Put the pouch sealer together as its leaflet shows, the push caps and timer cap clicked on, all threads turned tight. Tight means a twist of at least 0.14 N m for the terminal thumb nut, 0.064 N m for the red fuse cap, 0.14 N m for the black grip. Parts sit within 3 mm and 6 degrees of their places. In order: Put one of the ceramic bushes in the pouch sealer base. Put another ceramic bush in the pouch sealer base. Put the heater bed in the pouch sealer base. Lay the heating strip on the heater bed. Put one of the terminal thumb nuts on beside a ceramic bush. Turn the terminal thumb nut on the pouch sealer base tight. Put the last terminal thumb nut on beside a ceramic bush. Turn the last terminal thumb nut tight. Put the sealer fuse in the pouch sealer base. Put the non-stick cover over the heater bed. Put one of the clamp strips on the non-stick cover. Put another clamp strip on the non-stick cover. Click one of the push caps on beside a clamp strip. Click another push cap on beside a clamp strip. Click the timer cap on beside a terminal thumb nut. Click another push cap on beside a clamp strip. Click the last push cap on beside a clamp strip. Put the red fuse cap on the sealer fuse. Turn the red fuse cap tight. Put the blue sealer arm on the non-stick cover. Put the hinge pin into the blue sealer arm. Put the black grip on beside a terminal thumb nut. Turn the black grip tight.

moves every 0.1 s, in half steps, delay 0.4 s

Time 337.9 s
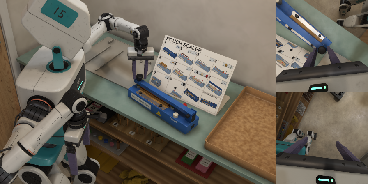C539 R451744459500600500482500402128e398712418 L506776623500600500400500493045e461727681

L500500500500568500500
L500500500500596500500
L500500500500604500500
L500500500500606500500e498492499
L500500500500606500500
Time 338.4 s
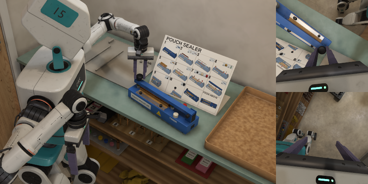C539 R451744459500600500482500402128e398712418 L506776623500600500400500508034e461727681

L500500500500606500500
L500500500500606500500
L500500500500604500500
L500500500500604500500
L500500500500606500500
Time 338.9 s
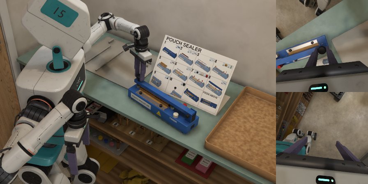C539 R451744459500600500482500402128e398712418 L506776623500600500452500588034e461727681

L501500498500606500500
L501500498500606500500
L500500500498606499500
L500500500498606499500e496498501
L500500500500606500500
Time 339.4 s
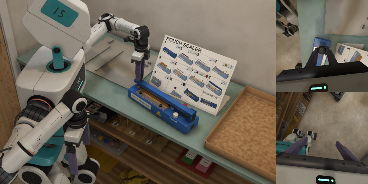C539 R451744459500600500482500402128e398712418 L506776623500600500548500587034e461728680

L500500500500606500500
L500500500500604500500
L500500500500604500500
L500500500500606500500
L500500500500606500500e498496499
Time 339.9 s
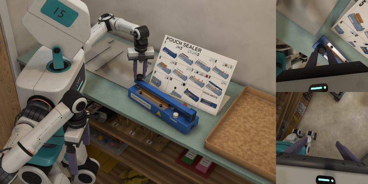C539 R451744459500600500482500402128e398712418 L506776623500600500600500505034e461728680

L500500500500606500500
L500500500500606500500
L500500500500606500500
L500500500500604500500
L500500500500604500500
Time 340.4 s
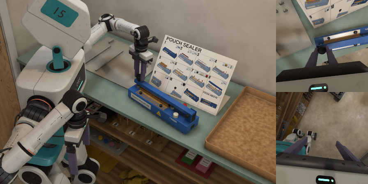C539 R451744459500600500482500402128e398712418 L506776623500600500558500419034e461728680

L500500500500582500500
L500500500500540500500
hold
hold
L500500500500500500511
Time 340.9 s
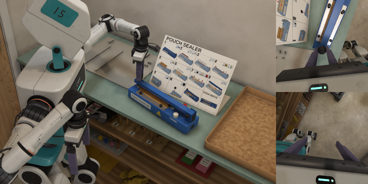C539 R451744459500600500482500402128e398712418 L506777623500600500465500406034e462729680

hold
hold
hold
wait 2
L500500500500492500500
L500500500500456500500e496494501
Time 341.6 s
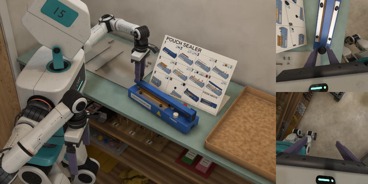C539 R451744459500600500482500402128e398712418 L506777623500600500456500410045e462729680

L500500500500416500500
L500500500500398500500
L500500500500396500500
L500500500500396500500
L500500500500396500500
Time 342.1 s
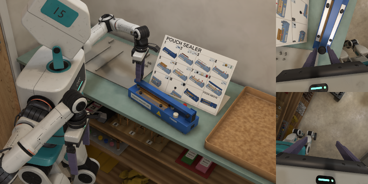C539 R451745459500600500482500402128e398712418 L506777623500600500478500403045e462729680

L500500500500396500500
L500500500500396500500e496492501
L500500500500396500500
L500500500500396500500
L500500500500396500500
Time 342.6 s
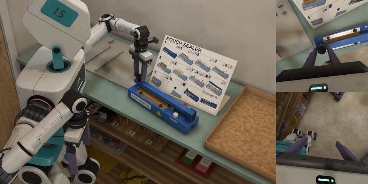C539 R451744459500600500482500402128e398712418 L506777623500600500570500428045e462729680

L500500500500396500500
L500500500500396500500
L500500500500396500500
L500500500500396500500
L500500500501396498500
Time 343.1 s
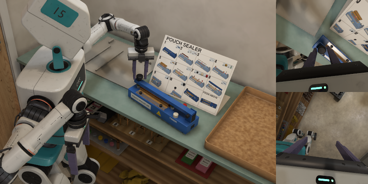C539 R451744459500600500482500402128e398712418 L506777623500600500598500519045e462728680

L500500500501396498500e493490502
L500500500500396500500
L500500500500396500500
L500502500500396500500
L500500500500396500500
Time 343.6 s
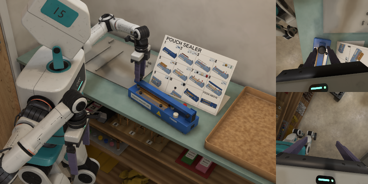C539 R451744459500600500482500402128e398712418 L506777623500600500537500593045e462728680

L500498500500396500500
L500500500500396500500
L500500500500396500500
L500500500500396500500
L500500500500402500500
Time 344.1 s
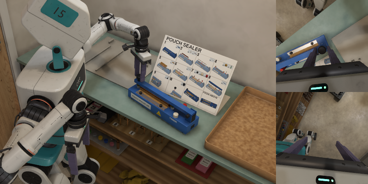C539 R451744459500600500482500402128e398712418 L506777623500600500442500582045e461727680

L500500500500440500500
L500500500500480500500
hold
hold
L500500500500500500484
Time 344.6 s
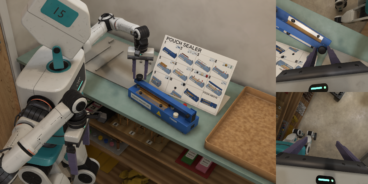C539 R451744459500600500482500402128e398712418 L506777623500600500400500503045e461728680

hold
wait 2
L500500500500508500500
L500500500500544500500
L500500500500582500500e498494499
L500500500500598500500
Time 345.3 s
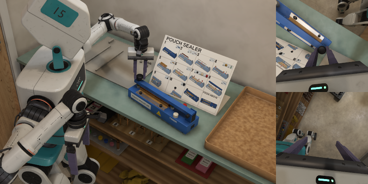C539 R451744459500600500482500402128e398712418 L506777623500600500400500499034e461728681

L500500500500600500500
L500500500500602500500
L500500500500602500500
L500500500500602500500
L500500500500602500500
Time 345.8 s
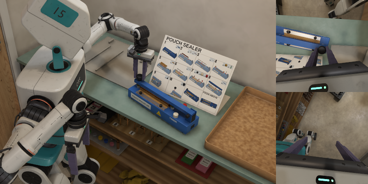C539 R451745459500600500482500402128e398712418 L506777623500600500412500548034e461727681

L500500500500602500500
L500500500500602500500e495496503
L500500500500600500500
L500500500500600500500
L500500500500602500500
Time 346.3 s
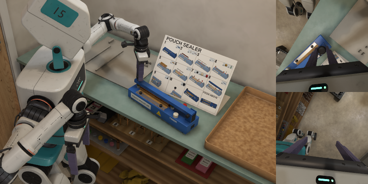C539 R451744459500600500482500402128e398712418 L506777623500600500491500600034e461728680

L500500500500602500500
L500500500500602500500
L500500500500602500500
L500500500500602500500
L500500500500602500500e498496499
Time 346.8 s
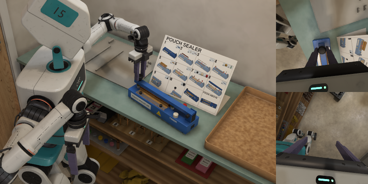C539 R451744459500600500482500402128e398712418 L506777623500600500577500564034e461728681

L500500500500602500500
L500500500500600500500
L500500500500600500500
L500500500500602500500
L500500500500602500500
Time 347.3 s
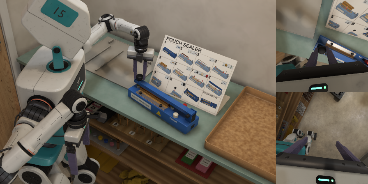C539 R451744459500600500482500402128e398712418 L506777623500600500596500473034e461728680

L500500500500594500500
L500500500500560500500
hold
hold
hold
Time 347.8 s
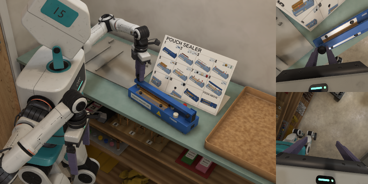C539 R451744459500600500482500402128e398712418 L506777623500600500533500405034e461729680

L498500499500522500500
L498500499500538500500
L501500498500528500500e498494499
hold
hold
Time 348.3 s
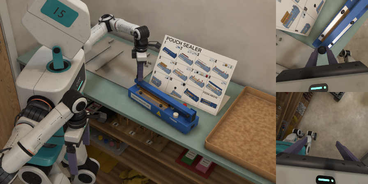C539 R451744459500600500482500402128e398712418 L506777623500600500507500400034e462729680

hold
L501500496498504499519
hold
hold
hold
hold
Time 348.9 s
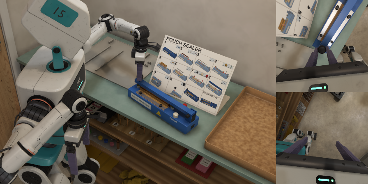C539 R451744459500600500482500402128e398712418 L506777623500600501491500400034e461728680

hold
hold
hold
L500500500500498500475
hold
hold
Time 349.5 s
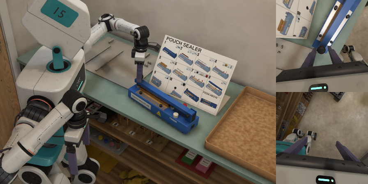C539 R451744459500600500482500402128e398712418 L506777623500600500489500401053e461728680

hold
hold
L502500501
L501500498
hold
L499500496
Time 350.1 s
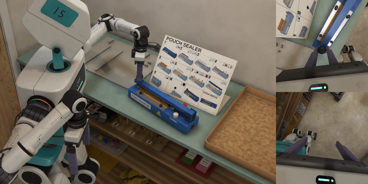C539 R451744459500600500482500402128e398712418 L506777623500600500490500401034e461728681

hold
hold
L501500498500502500500
hold
L501500498500502500519
hold
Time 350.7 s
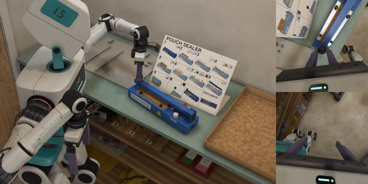C539 R451744459500600500482500402128e398712418 L505777623500600500490500400034e461728680

hold
hold
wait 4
L500490500
L500476500
L500454500
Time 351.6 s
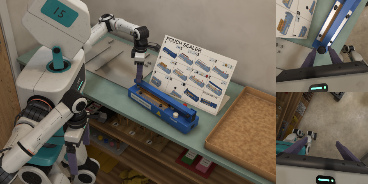C539 R451744459500600500482500402128e398712418 L505777622500600500489500401053e462728680

L497434497
L489422487
L474420474e526472482
L456436457e524464480
L443456443e522464481
